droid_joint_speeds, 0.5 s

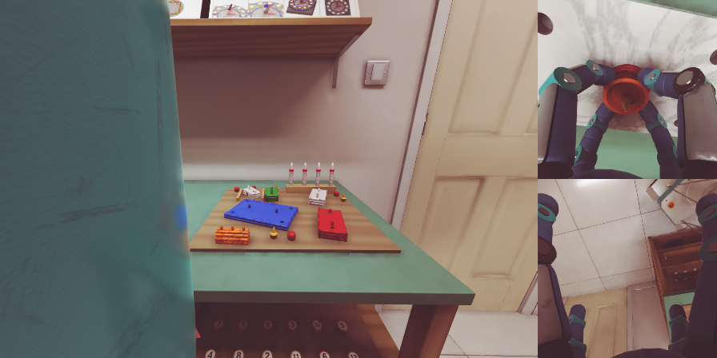R joints 20 146 6 99 -30 102 106, 274 -389 1248, 0 0 -100, 0 100 0, 126, tips 0 -73 123, 72 0 123, 0 72 123, -72 0 123. L joints 104 137 -145 63 118 -63 -45, -2 809 837, 0 0 -100, -93 -38 0, 30, tips 0 20 123, 22 0 123, 0 -23 123, -21 0 122. Torso joints 396. Base. Head 60 16. Camera 124 80 1035, 49 83 -27, 86 -51 0

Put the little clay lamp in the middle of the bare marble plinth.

[0.00, 0.00, 0.00, 0.00, 0.00, 0.00, 0.00, 0.00, 0.000, 0.000, 0.000, 0.000, 0.000, 0.000, 0.000, 0.000, 0.000, 0.000, 0.000, 0.000, -0.01, 0.00, 0.01, 0.00, 0.00, 0.00, 0.00, 0.68, 0.000, 0.028, 0.007, 0.030, 0.000, 0.009, -0.002, -0.030, 0.008, -0.028, 0.000, 0.007, 0.000, 0.000, 0.000, 0.000, 0.00, 0.00]
